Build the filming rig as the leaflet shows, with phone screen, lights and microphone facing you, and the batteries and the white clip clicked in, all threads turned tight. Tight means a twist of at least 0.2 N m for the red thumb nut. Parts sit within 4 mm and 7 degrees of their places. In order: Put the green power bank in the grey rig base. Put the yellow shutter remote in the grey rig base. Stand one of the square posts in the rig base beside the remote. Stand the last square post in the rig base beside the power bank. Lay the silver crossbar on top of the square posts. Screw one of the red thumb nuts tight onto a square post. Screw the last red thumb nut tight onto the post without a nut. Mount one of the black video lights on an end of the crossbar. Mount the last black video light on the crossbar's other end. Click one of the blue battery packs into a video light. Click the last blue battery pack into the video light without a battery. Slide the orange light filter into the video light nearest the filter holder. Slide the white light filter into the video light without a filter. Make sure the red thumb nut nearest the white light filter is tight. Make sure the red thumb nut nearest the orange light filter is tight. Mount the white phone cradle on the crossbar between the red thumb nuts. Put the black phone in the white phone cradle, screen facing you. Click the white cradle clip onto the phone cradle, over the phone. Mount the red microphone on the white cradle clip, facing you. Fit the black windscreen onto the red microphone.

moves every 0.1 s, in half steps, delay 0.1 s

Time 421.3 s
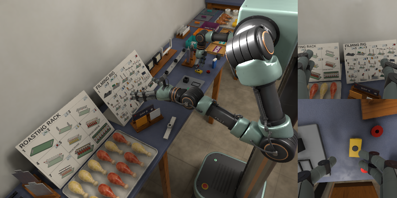C544 R569730566495600496562506578043t500470645i512529646m488530647e632653519 L482651430419518556559511580126t500575645i512426647m488426647e592650348

hold
hold
R503506507502506497500
R503516520503514495500
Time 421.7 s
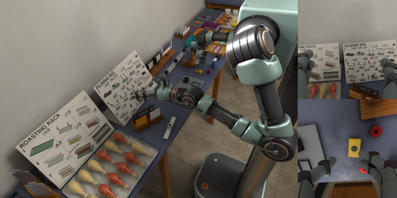C544 R569730567496600497563505577043t500470645i512529646m488530647e631653520 L482651429419518556559511580126t500575645i512426647m488426647e592650348

R503520520505514493500
R504516512505510493500
R502508504
hold
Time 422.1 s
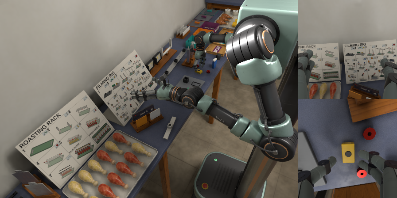C544 R570734570500600499569500572043t500470645i512529646m488530647e627653520 L482651430419518556559511580126t500575645i512426647m488426647e592650348

hold
hold
R504516501503500500500
R506534499t500504500i500497500m500496500
